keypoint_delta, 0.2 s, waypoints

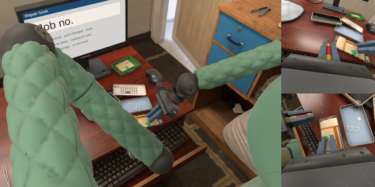R 72 794 649, -64 74 -18, -27 0 96, 13. L -15 799 570, -50 40 76, 84 0 55, 13. Base. Camera 824, 3 71 70, 100 -4 0

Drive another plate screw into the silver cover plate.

R500500500 L494474511500530479522532492 B500500500
